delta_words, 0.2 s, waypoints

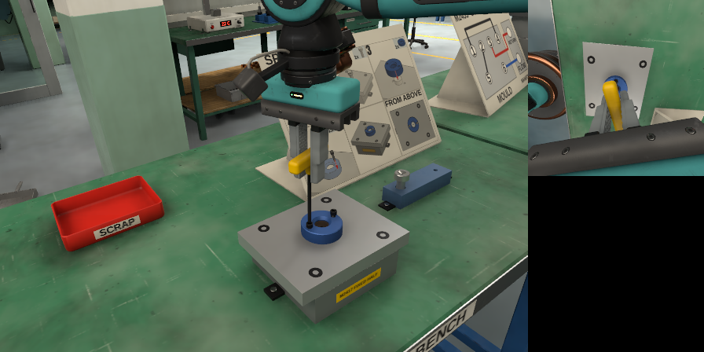R 43 244 452, -1 100 0, -78 0 62, 15. Camera 422, -3 48 88, 100 7 0

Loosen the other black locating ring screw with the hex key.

R right 0 cw 32 close 15
